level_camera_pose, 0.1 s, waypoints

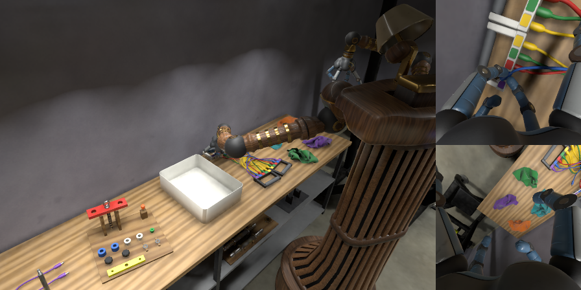R 795 643 1749, 0 100 0, -69 0 72, 163, tips 0 -148 155, 79 1 179, 0 35 132, -80 0 179. L 57 1126 1646, -9 90 43, 96 -4 28, 163, tips 0 149 155, 15 2 178, 0 -34 132, -8 -1 174. Base. Camera 1170, 3 54 84, 100 -5 0
R699661687500600500431500572163t500500500i500500500m500500500r500500500 L514782662491590543596496528163t500500500i500500500m500500500r500500500 B500500500

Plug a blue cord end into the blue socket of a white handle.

Ri501501500 L515782662491591540593493535164i491499496m500501500r505501497
